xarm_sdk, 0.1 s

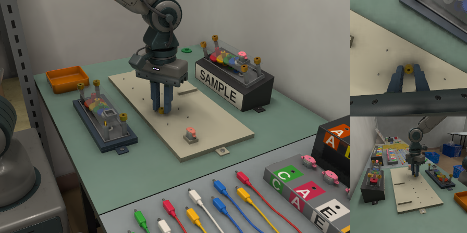R 439 -46 852, 0 0 -100, -55 83 0, 20. Camera 112 -695 1275, 41 74 -53, 88 -48 1
arm.set_servo_cartesian([439.0, -45.5, 852.3, 179.9, 0.2, -146.3])
arm.set_gripper_position(154)

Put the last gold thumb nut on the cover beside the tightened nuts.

arm.set_servo_cartesian([439.1, -45.5, 852.1, 179.9, 0.2, -146.3])
arm.set_gripper_position(67)
